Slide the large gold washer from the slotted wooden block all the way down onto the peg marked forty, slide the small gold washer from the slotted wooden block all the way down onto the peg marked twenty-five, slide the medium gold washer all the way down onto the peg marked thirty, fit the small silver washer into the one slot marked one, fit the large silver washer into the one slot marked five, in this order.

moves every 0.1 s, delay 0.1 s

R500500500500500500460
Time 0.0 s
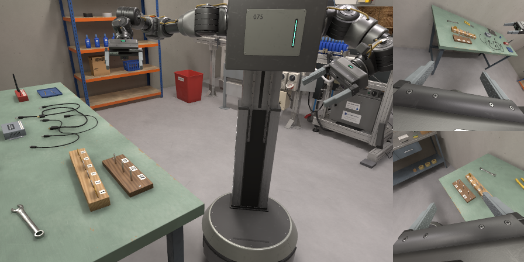C525 R433555505517556419403495477110e448529617 L586560445413550494479473594110e699552466

R502501492500500500460
R506503480500500500460
R509505466502501500460
R509509457504503500471
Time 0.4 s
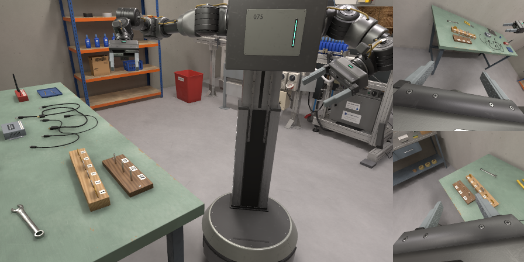C525 R435556498517556419403496477063e443529612 L586560445413550494478473594110e699552466

R509512450506507498500e462493456
R507515448508512495500e460489447
R505518447510518490500e460484437
R503521447512525484500e462480427
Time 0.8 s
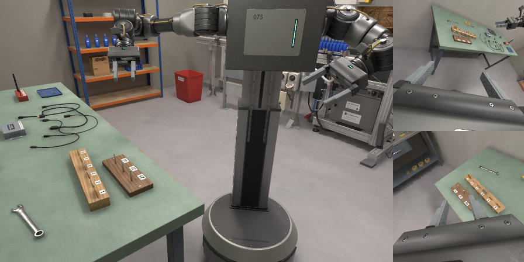C525 R438562477509564424400505492048e427524591 L586560445413550494478473594110e699552466

R501521449512532478500e469481422
R500522452512538475500
R499520456510542473500
R499520462508545473500
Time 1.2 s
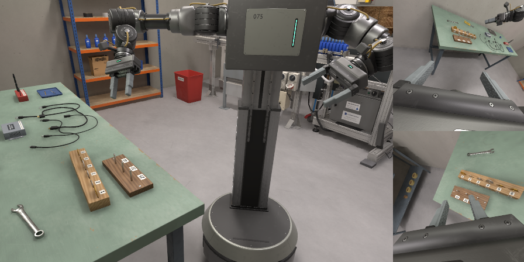C525 R439571457497576435416534543048e417517559 L586560445413550494478473594110e699552466

R498519467505546473500
R498517471503546475500
R497517473502546476500
R498517474501547476500
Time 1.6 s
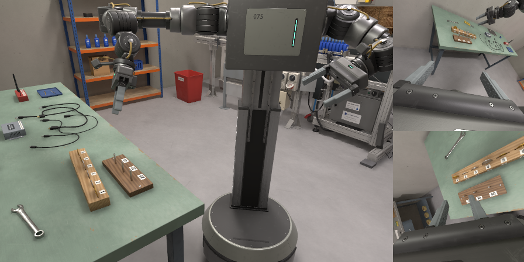C525 R438579444487582445476551582048e417514535 L586560445413550494478473594110e699552466

R497516475499548477500
R498515477498548479500e510498457 Le501500500
R497515478496548480500e512498461
R497515479495548481500
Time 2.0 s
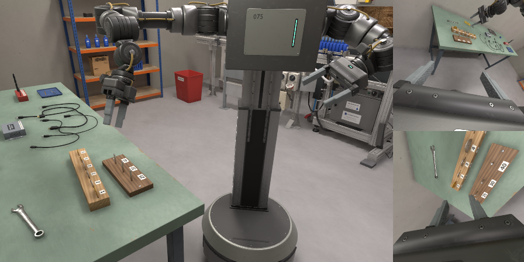C525 R437585434479587455548549573048e421514517 L586560445413550494478473594110e699552466

R497516481494549482500
R497516481493549483500
R497516481492549484500
R497516482491549485500
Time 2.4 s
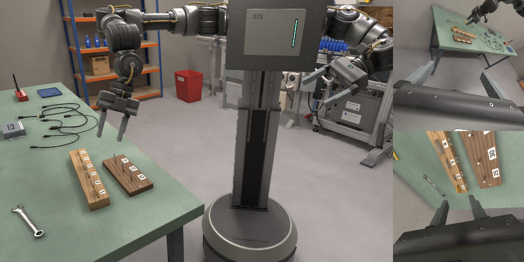C525 R436592426473589464592536518048e427517503 L586560445413550494478473594110e699552466

R497517482490550486500
R496519482490550487500e518512471
R496520482489548488500e519512473
R495522482489546490500e519513475
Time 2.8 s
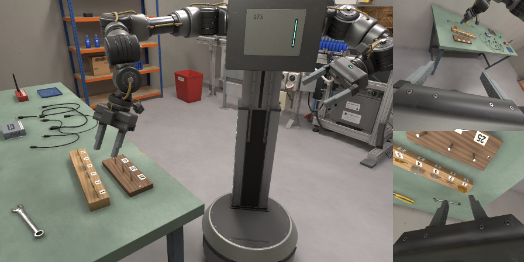C525 R434600418467590473584515448048e435522491 L586560445413550494478473594110e699552466

R495524484490538492500
R495526486492529494500
R495524490494519497500
R495518494497509499500
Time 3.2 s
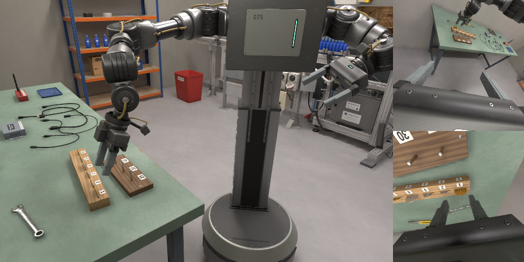C525 R432610412465591478554501416048e442529484 L586560445413550494478473594110e699552466

R496510498
R498504499
R500502500
hold
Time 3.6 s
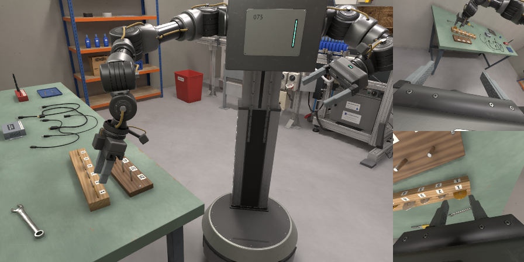C525 R431613412464591478553500415048e443531483 L586560445413550494478473594110e699552466

hold
hold
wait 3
R499506497
R498512495
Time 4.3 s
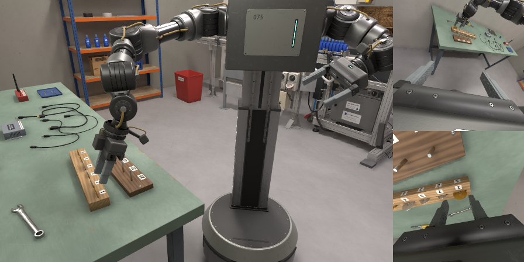C525 R431614411464591478553500415048e443531483 L586560445413550494478473594110e699552466

R496517494
R494518494
R495516496
R496511497
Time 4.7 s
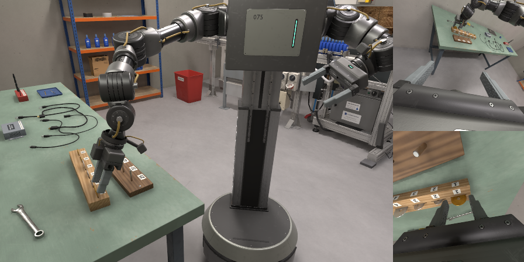C525 R429621409464591478553500415048e446536481 L586560445413550494478473594110e699552466

R497506499
R498504499
hold
hold
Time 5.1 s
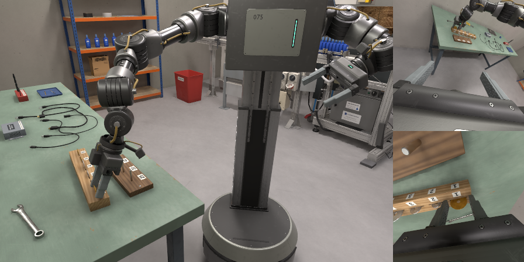C525 R428623408464591478553500415048e447537480 L586560445413550494478473594110e699552466

hold
R501499500500500500486
hold
R500500500
hold
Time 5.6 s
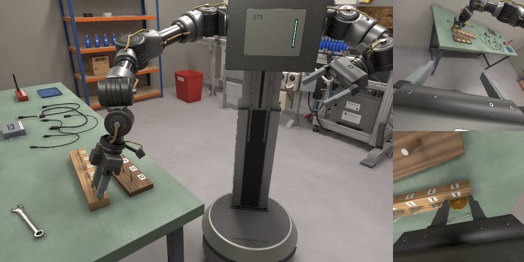C525 R428623408464591478553500415039e447537480 L586560445413550494478473594110e699552466

hold
R500500501500501500494
hold
R500500500500500500500
hold
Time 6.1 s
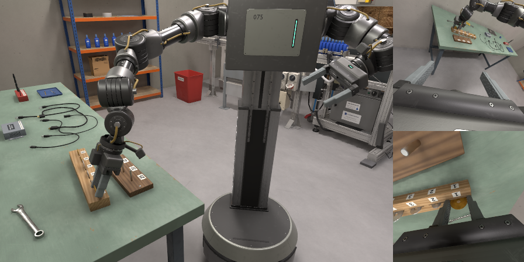C525 R428623408464591478553500415039e447537480 L586560445413550494478473594110e699552466

hold
R500493500
R500485501500499500500
R500476504501494501500
R500472508502486503500e482480514
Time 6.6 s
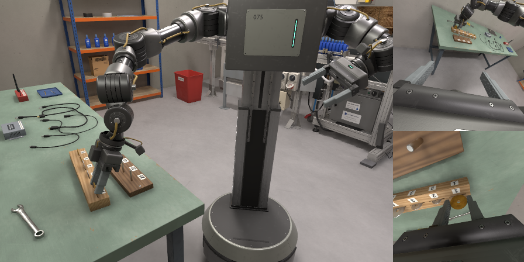C525 R428618409464591477555501417039e444534482 L586560445413550494478473594110e699552466

R500474512504473505500e476478522
R500481516506462508500e472480530
R500487519506456511500
R500490519505454513500
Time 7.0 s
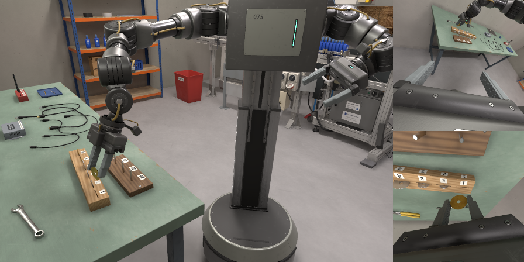C525 R428609415468588466587514453039e434526493 L586560445413550494479473594110e699552466

R501491518505454514500
R501493519504453516500
R501494518503454519500
R501495518502455520500e484495538
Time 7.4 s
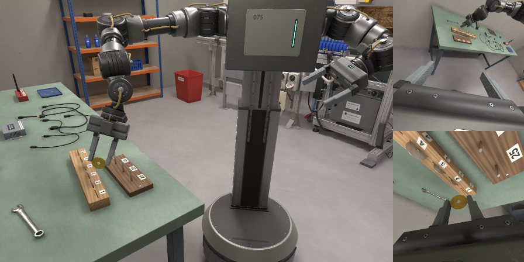C525 R429606422475584452592537516039e424523509 L586560445413550494479473594110e699552466

R501496518502455522500e485495538
R500497518501456523500e488498538
R500498518499457525500e489499539
R500498519498457527500
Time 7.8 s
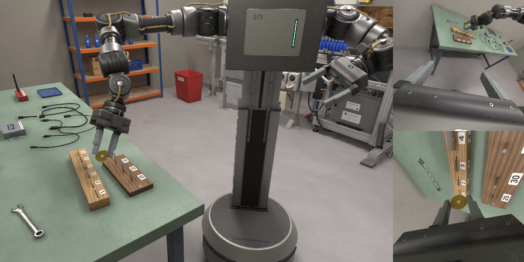C525 R429605430482578440550560563039e419522524 L586560445413550494479473594110e699552466

R501498518498458529500
R501499518497460530500
R501501518496461531500
R500501518495462532500
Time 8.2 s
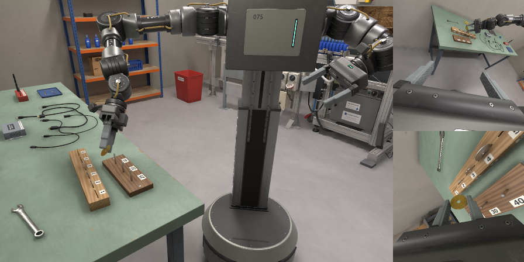C525 R429604437490569428481570569039e417523538 L586560445413550494479473594110e699552466

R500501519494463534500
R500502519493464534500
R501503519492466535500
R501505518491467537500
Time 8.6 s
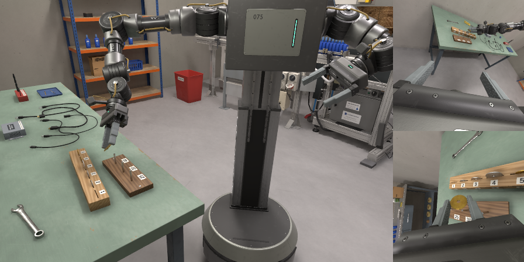C525 R429605445499558419423551538039e416523548 L586560445413550494478473594110e699552466

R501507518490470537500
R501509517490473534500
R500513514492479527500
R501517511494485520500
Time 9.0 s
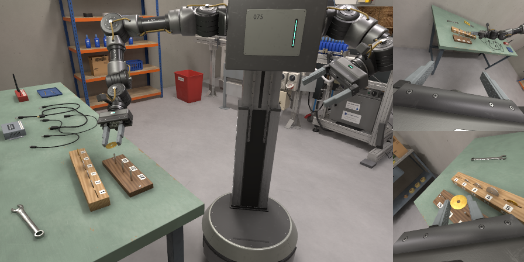C525 R429609452506548412401510499039e416525550 L586560445413550494478473594110e699552466

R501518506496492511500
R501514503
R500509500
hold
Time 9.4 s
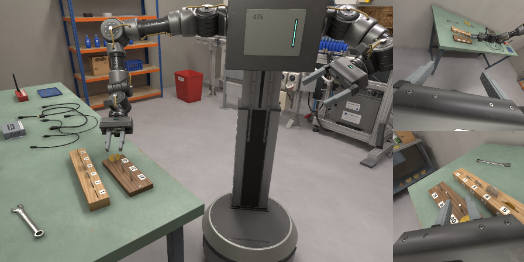C525 R429615454508545411400500491033e417529546 L586560445413550494478473594110e699552466

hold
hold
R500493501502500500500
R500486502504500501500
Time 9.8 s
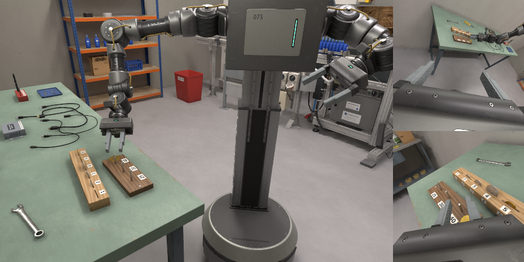C525 R429614454508546412400500492033e417528547 L586560445413550494478473594110e699552466

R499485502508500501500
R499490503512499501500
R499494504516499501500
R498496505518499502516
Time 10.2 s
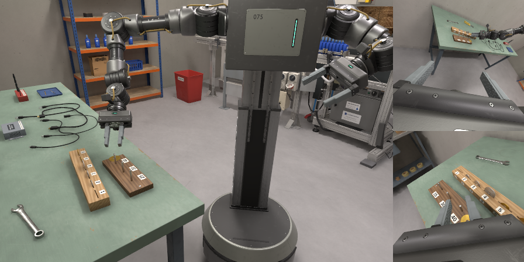C525 R429610455507559420400500491033e416523553 L586560445413550494478473594110e699552466

R498497505518499502500
R498499505518499502500
R499501505519499502500
R499502505519499502500
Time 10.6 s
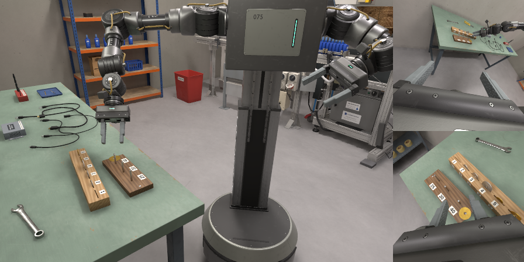C525 R428609457506578437401499490049e416521553 L586560445413550494478473594110e699552466

R498503505519499502500
R498505505519499502500
R499508504518499501500
R499511504517499501500
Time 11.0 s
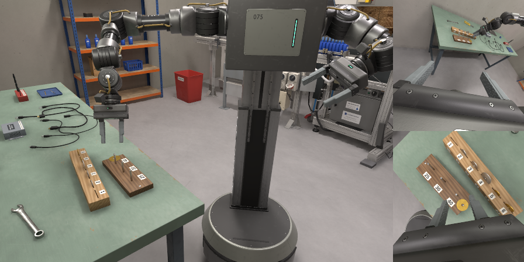C525 R427611459504591459401499488049e416521543 L586560445413550494478473594110e699552466

R499515504514499501500
R499518503511499501500
R500518503507500501500
R500514501
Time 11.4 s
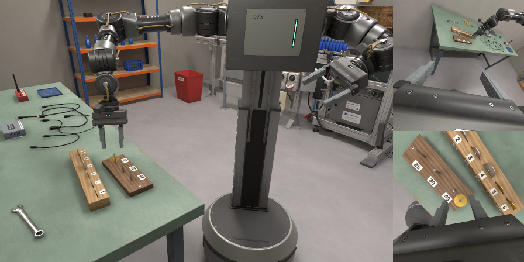C525 R427617460504597474401500487049e417522533 L586560445413550494478473594110e699552466

R500508501
R500504500
hold
hold
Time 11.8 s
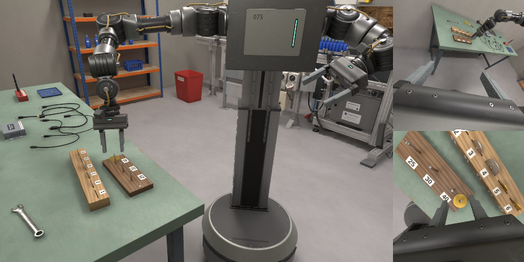C525 R427620460503597475401500487049e417523532 L586560445413550494478473594110e699552466

hold
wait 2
R500504500500495500500
R501509500500490500500
R501513501500488500500
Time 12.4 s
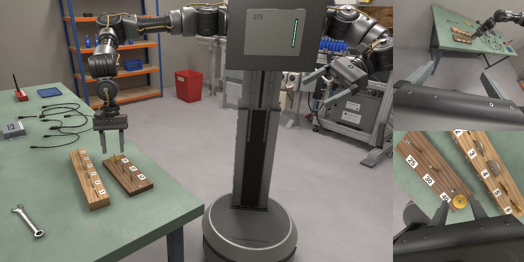C525 R427621460505597475402500480049e418524531 L586560445413550494478473594110e699552466

R500514501500490500500
R500512501500493500500
R500509500
R500505500
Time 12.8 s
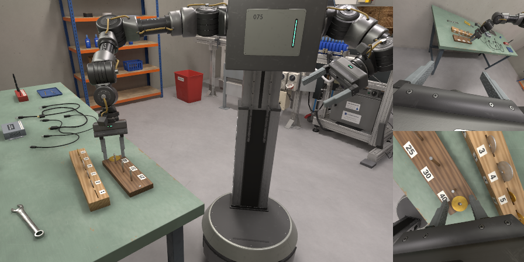C525 R427626460508597475405500470049e418525529 L586560445413550494478473594110e699552466

R501503500
hold
hold
R500500500500500500485
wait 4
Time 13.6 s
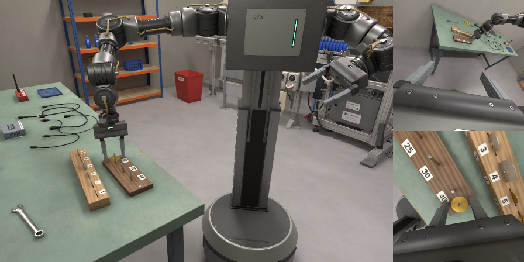C525 R427627460508597476405500470049e418526529 L586560445413550494478473594110e699552466

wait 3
R500500500500500500494
hold
hold
R500493500
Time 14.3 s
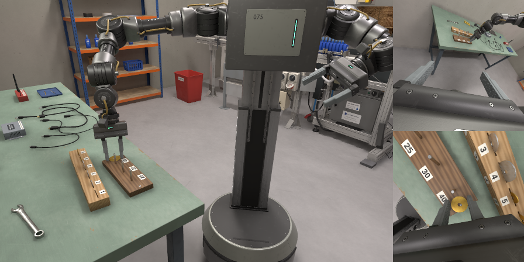C525 R427627460508597476405500470039e418526529 L586560445413550494478473594110e699552466

R500485500
R500475500
R501470499
R504465492
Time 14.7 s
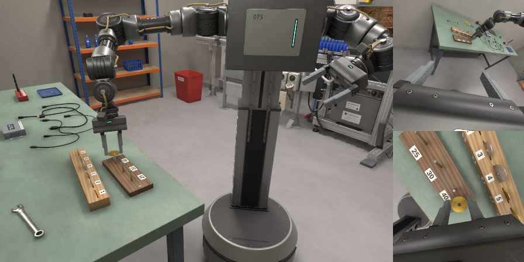C525 R427618460507597475405500470039e417523532 L586560445413550494478473594110e699552466

R506467484
R508483479
R507503480
R505514487
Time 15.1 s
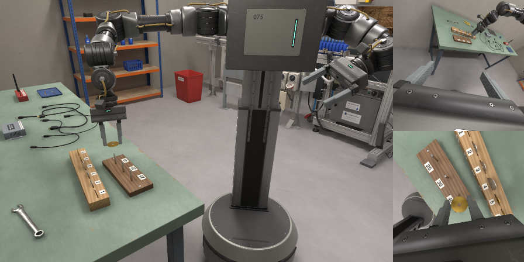C525 R430611453508597476405500470039e418521527 L586560445413550494478473594110e699552466

R501513495
R500507500
R500503502
hold
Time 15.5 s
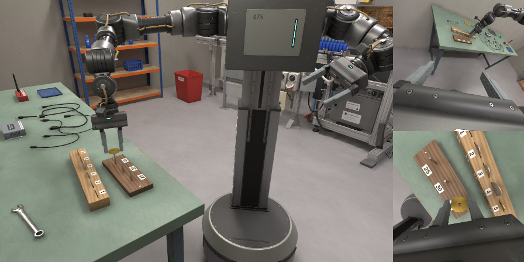C525 R430615452508597476405500470039e419523525 L586560445413550494478473594110e699552466

R500500500
hold
hold
hold
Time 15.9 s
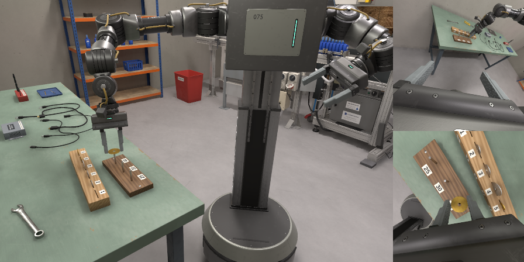C525 R430615452508597476405500470039e419523525 L586560445413550494478473594110e699552466

hold
hold
R500502500
R500503500
R500504500
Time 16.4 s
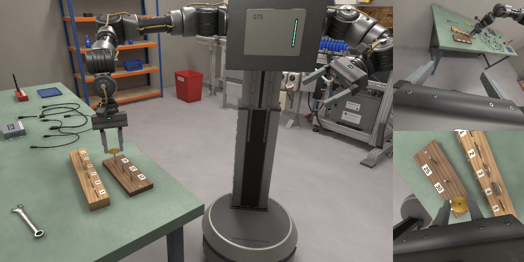C525 R430615452508597476405500470039e419523525 L586560445413550494478473594110e699552466

R500504500
R500504501
R500503501
R500504500
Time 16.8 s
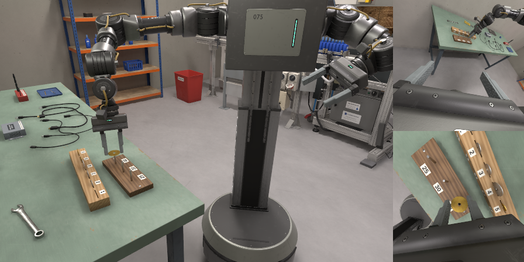C525 R430617452508597476405500470039e419524524 L586560445413550494478473594110e699552466

R500505500
hold
R500501500
hold
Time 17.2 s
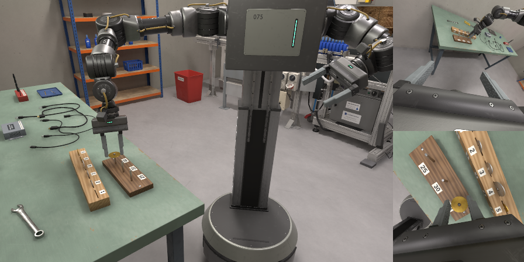C525 R430618452508597476405500470039e419524524 L586560445413550494478473594110e699552466

hold
R500508500
R500516500
R500520500
R500517500
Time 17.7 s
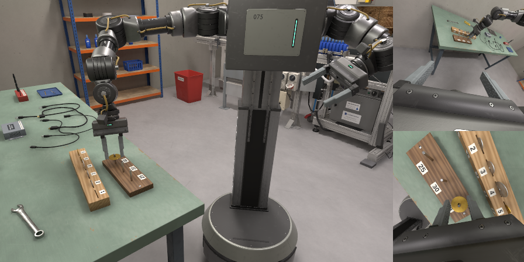C525 R430623452508597476405500470039e420526523 L586560445413550494478473594110e699552466

R500511501
R500505501
R501501500
hold
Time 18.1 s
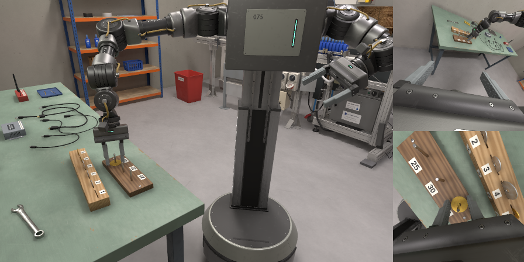C525 R430627452508597476405500470039e420528522 L586560445413550494478473594110e699552466

hold
R500500500
R500500500500500500510
R500500500500500500507
hold
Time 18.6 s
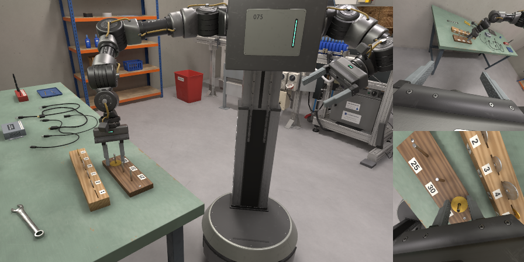C525 R430627452508597475405500470045e420528522 L586560445413550494478473594110e699552466

hold
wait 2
R500490501
R500479501500502500500
R497472501501512498500
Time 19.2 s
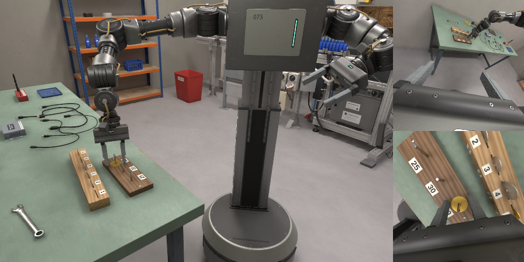C525 R430624452508597475405500470046e420526523 L586560445413550494478473594110e699552466

R494472501502524496500
R491478501502536494500
R489484502502545493500e498492506
R489489503502550492500
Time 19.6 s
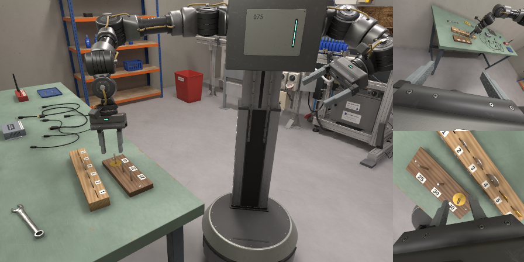C525 R427614453504597475401506509046e419523526 L586560445413550494478473594110e699552466

R490491502501550492500
R490494503501550492500
R490495502500551492487
R489496502499551493500
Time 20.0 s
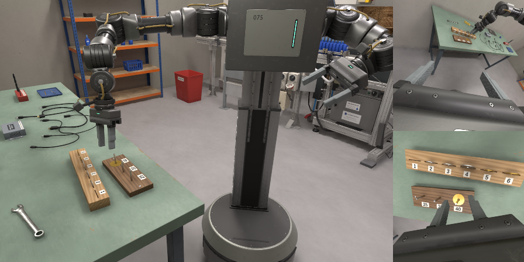C525 R423611454498597476433516572046e418523527 L586560445413550494478473594110e699552466

R489496502498550493500
R489497503496551493500
R490497502495550493500
R490498503495550493500e500499500
